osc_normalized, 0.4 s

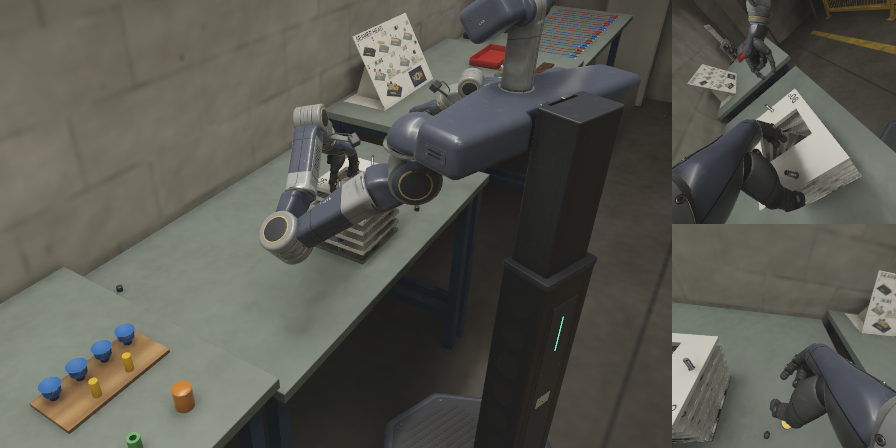R 508 -180 226, 0 43 -90, 100 0 0, 19, tips 15 23 124, 15 70 126, 6 44 74, -10 40 66, -22 39 59. L 438 123 223, 0 0 -100, -36 93 0, 77, tips 15 -1 125, 24 -93 126, 6 -93 126, -10 -41 63, -22 -40 58. Base. Camera -682 947 983, 68 -49 -54, -59 -81 -1

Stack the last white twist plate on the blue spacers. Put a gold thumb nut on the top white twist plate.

[0.000, 0.000, 0.000, 0.000, 0.000, 0.000, 0.60, 0.000, 0.000, 0.000, 0.000, 0.000, 0.000, 0.000, 0.000, 0.000, 0.000, 0.000, 0.000, 0.000, 0.000, 0.000, -0.043, 0.110, 0.268, 0.000, 0.000, 0.000, -0.60, 0.000, 0.000, 0.000, 0.000, 0.000, 0.000, 0.000, 0.000, 0.000, 0.000, 0.001, 0.014, 0.004, 0.003, 0.012, 0.000, 0.000, 0.000]
